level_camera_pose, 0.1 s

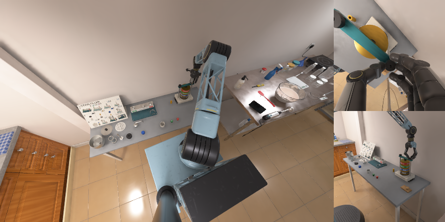R 300 918 963, 3 100 5, 50 -6 86, 25, tips 0 -21 176, 30 9 174, 0 26 179, -30 11 174. Camera 1202, 0 85 52, 100 0 0
R575730491503600505550494586025t500500500i500500500m500500500r500500500

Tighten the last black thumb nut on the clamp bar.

R575729492503600505550494586010t500505499m500494499r500501500
